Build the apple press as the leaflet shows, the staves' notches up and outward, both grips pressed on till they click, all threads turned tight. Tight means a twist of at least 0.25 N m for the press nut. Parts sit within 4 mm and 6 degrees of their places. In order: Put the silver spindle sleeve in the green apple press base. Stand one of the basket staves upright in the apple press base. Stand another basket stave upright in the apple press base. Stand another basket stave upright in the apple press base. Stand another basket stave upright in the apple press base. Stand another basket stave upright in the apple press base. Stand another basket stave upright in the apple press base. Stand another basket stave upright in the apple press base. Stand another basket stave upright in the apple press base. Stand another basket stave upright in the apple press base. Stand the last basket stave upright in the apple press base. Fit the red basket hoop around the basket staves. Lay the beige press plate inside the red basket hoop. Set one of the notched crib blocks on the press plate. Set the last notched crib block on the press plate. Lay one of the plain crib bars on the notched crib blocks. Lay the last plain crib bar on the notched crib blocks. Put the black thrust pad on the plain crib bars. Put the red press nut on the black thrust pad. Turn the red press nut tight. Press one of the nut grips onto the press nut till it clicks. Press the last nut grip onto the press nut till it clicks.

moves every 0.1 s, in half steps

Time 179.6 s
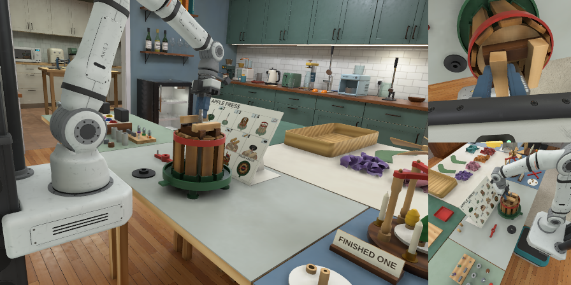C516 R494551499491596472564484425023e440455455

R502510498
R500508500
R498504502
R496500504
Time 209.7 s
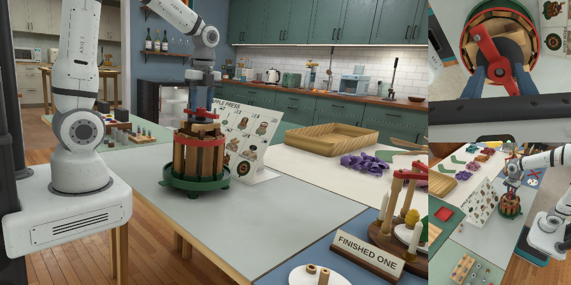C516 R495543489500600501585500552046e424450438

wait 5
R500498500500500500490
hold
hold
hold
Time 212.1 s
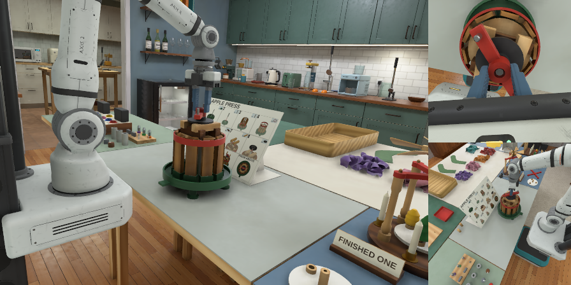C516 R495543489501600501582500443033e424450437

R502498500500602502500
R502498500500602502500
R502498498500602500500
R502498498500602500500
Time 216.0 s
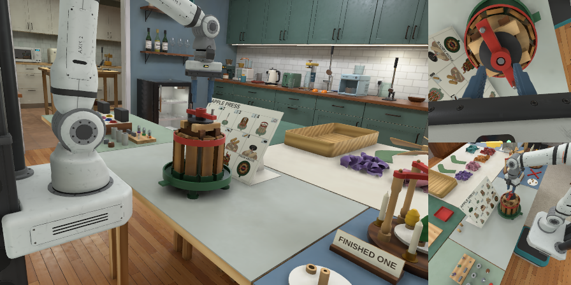C516 R495535492501600501406501465042e423450437

R502488584498462494500
R501504608496454492500
R495512616496452492500
R487520619498450492500
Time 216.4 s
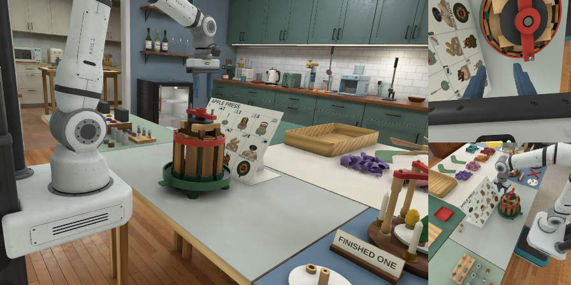C516 R494534513507600499422504437042e430452447

R485528619498450490500
R483532617496452490500
R479536615496454490500
R479540613496454488500
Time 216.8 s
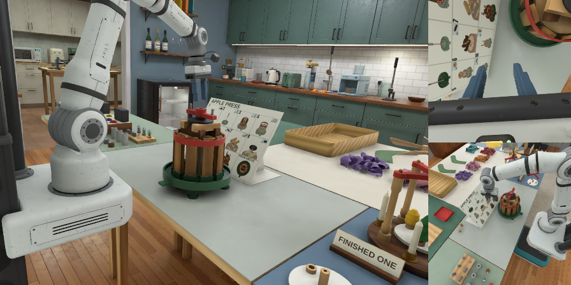C516 R491541538514599499450506414042e436456462

R479542613495452486500
R481546613495454486500
R481548611495456486500
R483548611497456484500
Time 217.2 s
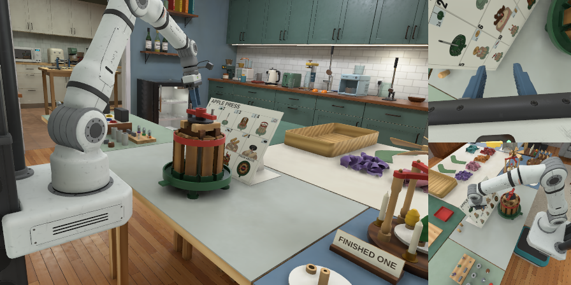C516 R486550562524597501482505402042e437464480

R485548613497454484500
R487550615499456484500
R487550615501456484500
R487548615503456482500
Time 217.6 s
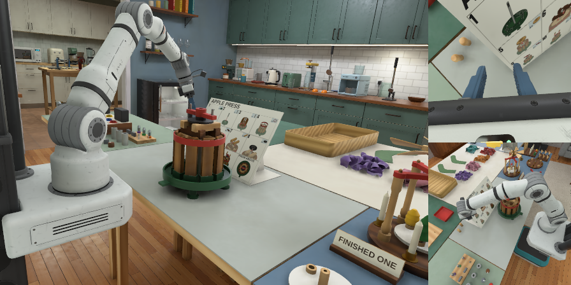C516 R482561587534594509516503401042e437476497

R489550613503458482500
R491556608503460484500
R492560600505464484500
R497560580505472488500
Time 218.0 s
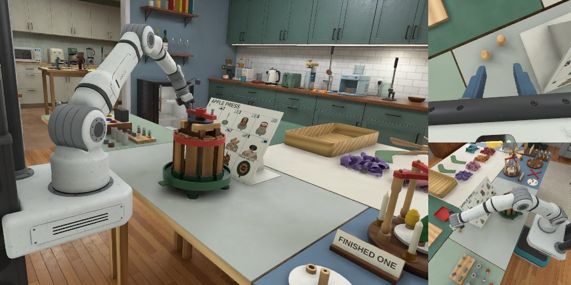C516 R480573610541589521544501410042e436491511

R502556556504480490500
R507546534502488494500
R507534518
R506518506502498500500
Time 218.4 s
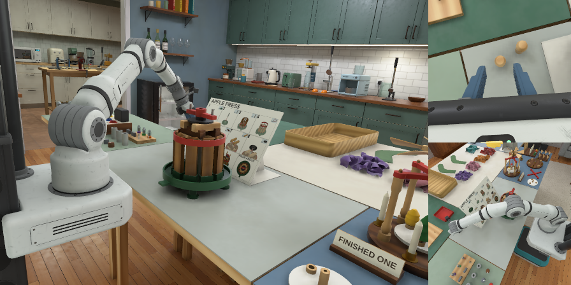C516 R480582618543586526553500415042e436500518

hold
hold
hold
hold
hold
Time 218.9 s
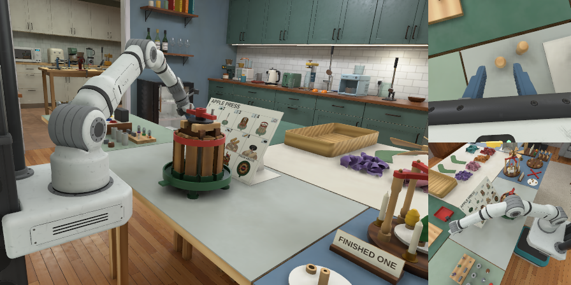C516 R481584619543586527553501415042e436501517

R504514502
R506532504
R510544506
R510546506
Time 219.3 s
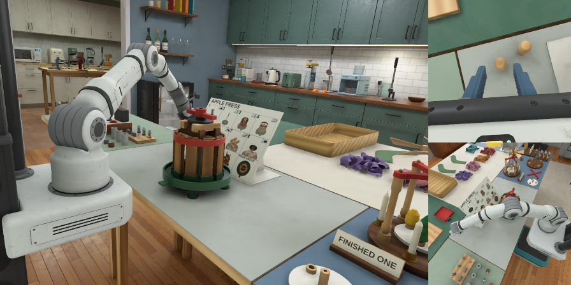C516 R482591620543586527553500415042e437504519

R512548505
R512548507
R510542506
R506532504500500498473
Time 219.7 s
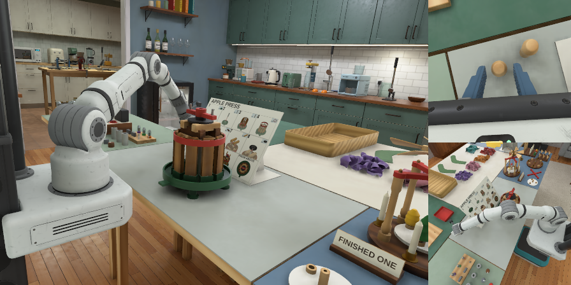C516 R485601621543586527553500415042e439511522

R504516502
hold
hold
hold
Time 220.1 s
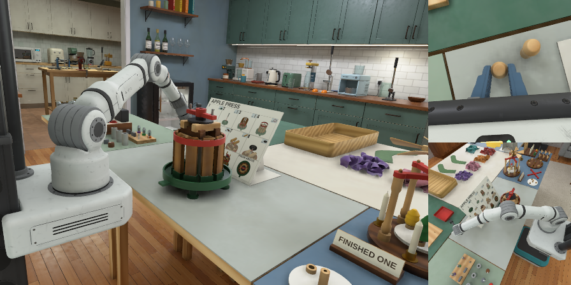C516 R485602621543586527553500415024e439513523

hold
R498496500
R498480500
R500460498500502500500
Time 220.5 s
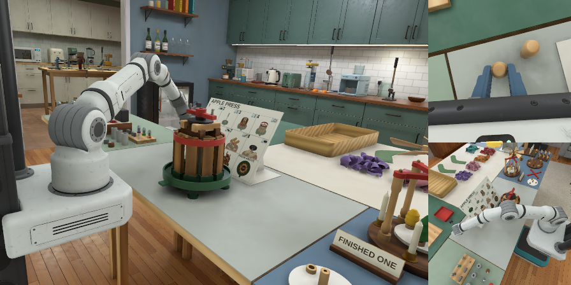C516 R485599621543586527553500415024e439512523

R497436486500506502500
R495420470496512504500
R491410440492522508500
R488412414490532510500
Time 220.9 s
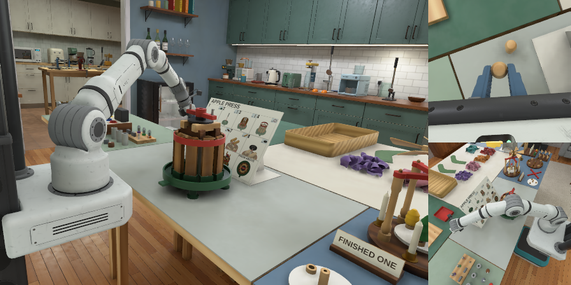C516 R483582612543588519542499409024e438500517

R488418396490538510500
R485424389490540510500
R487430384490540510500
R491432382490540508500
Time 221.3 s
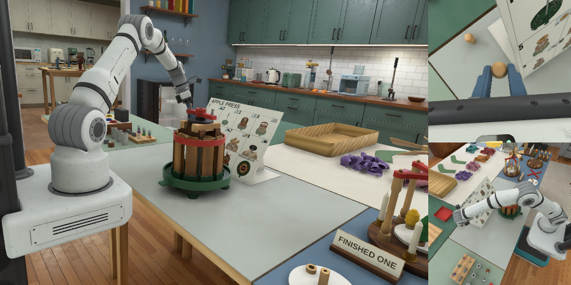C516 R481566589539592502515496401024e436483504

R495432382492540506500
R497432384494540504500
R501434382496538502500
R505434382496536500500
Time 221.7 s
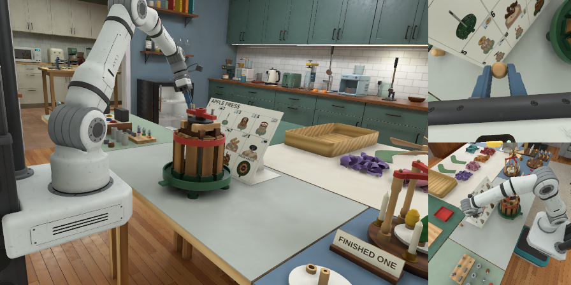C516 R480552564535593489488494401024e434469488

R507436382498536500500
R509438382498536498500
R511440379498536494500
R511440379498534492500
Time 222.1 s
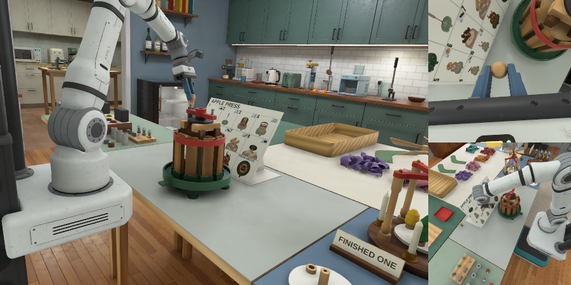C516 R482541542533592481465494406024e431458470

R511444377498534490500
R509448378498534488500
R507454382497532486500
R505462388497530486500
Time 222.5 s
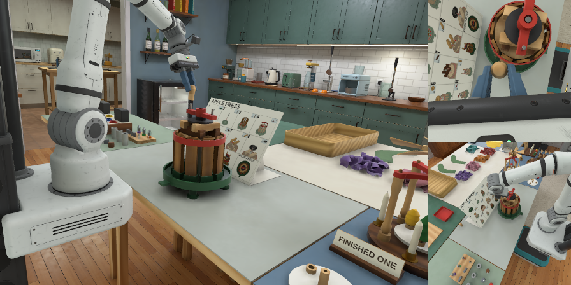C516 R484529513536589472442497419024e426452451

R504476406498526488500
R503490426498520490500
R502510458498512492500
R501522484
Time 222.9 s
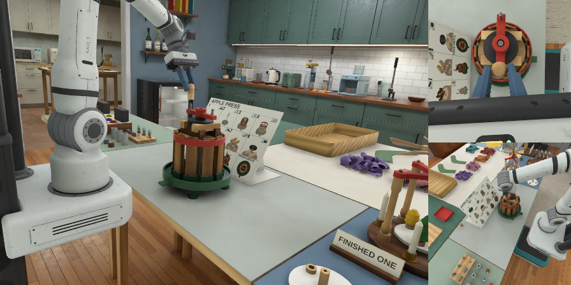C516 R484528500537586466432501427024e422450441

R502518498
R500508498
hold
hold
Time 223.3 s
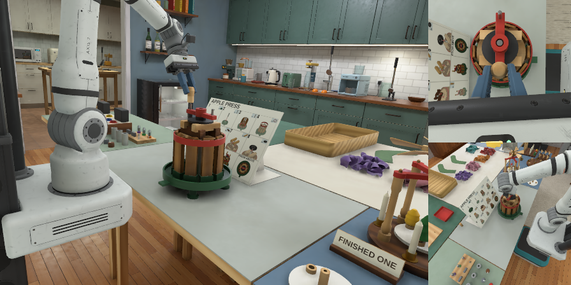C516 R484530500537586466432501427024e422451441

hold
R502500502500500502500
R504502502498500504500
R504506500
R502510500
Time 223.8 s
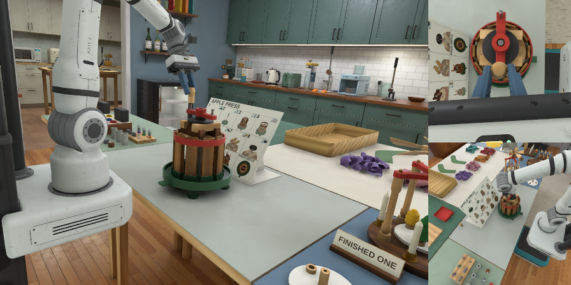C516 R485530500536587465432499427024e422451442

R500510500
R500510500
R500510500
R500510500
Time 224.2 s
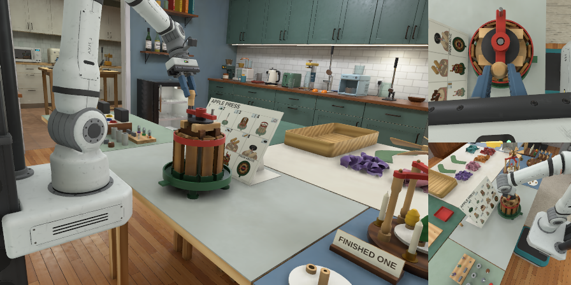C516 R485533500536587465432499427024e423451443

R500510500
R500510500
R500510500
R500510500
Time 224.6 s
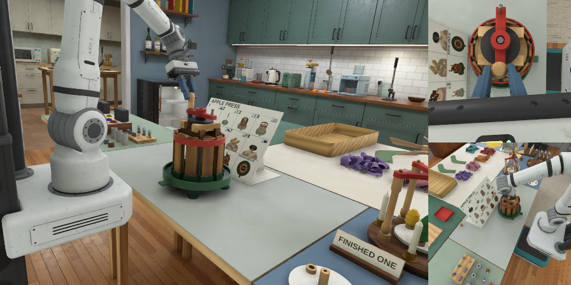C516 R485535500536587465432499427024e423451444

R500510500
R500510500
R500512500
R500514500
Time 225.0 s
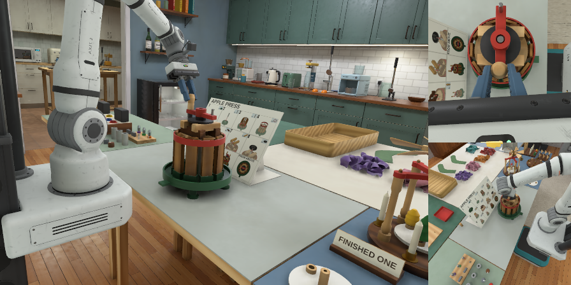C516 R485536500537586465432499427024e423451444

hold
R502500500
hold
hold
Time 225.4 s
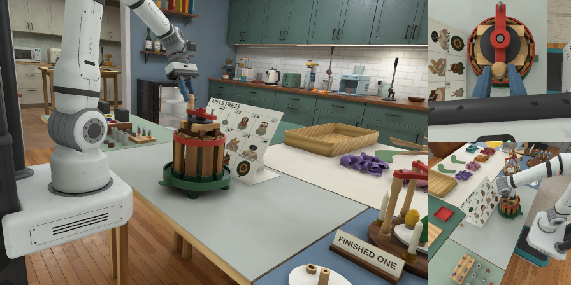C516 R485536500536587465432499427024e423451444

hold
hold
hold
R502498500
R502496500
hold
hold
R500500500
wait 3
R500500500500500500510
R500500500500500500509
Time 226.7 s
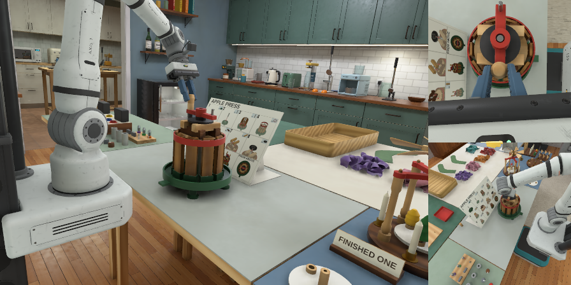C516 R485536500536587465432499427026e423451444

hold
hold
R500492500
R502472500
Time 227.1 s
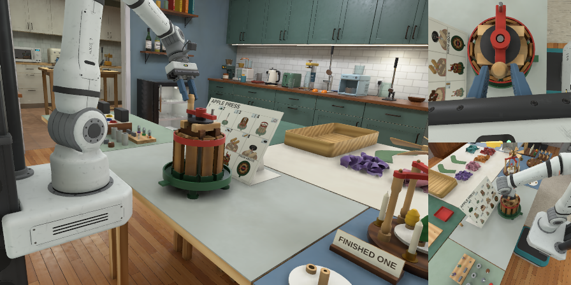C516 R485535500536587465432499427033e423451444

R502456502
R500452506
R499462524498494502509
R500482556498486506500
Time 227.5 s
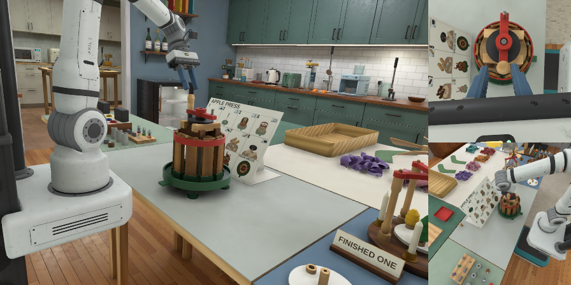C516 R485526504536587466434498425039e423451443

R498504586498480508500
R495522608498476508500
R493532618498474506500
R491540622498472506500
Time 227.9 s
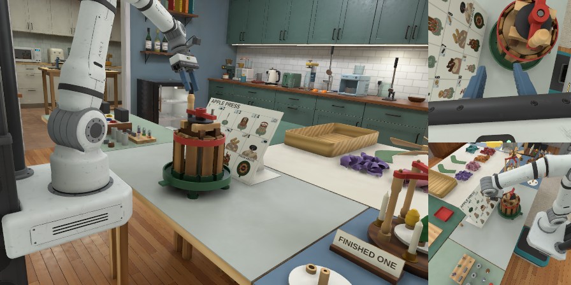C516 R484531527537588471449493414042e428454458

R489546621500470504500
R489548619502472500500
R489550619504472498500
R491554618504470498500
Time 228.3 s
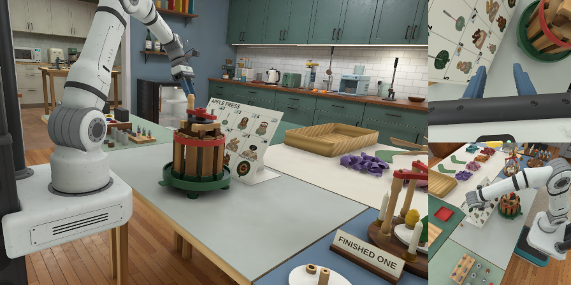C516 R481541553542589479468493406042e431461477

R493554618504470496500
R495556618506470496500
R499558618508468496500
R505558616508466496500
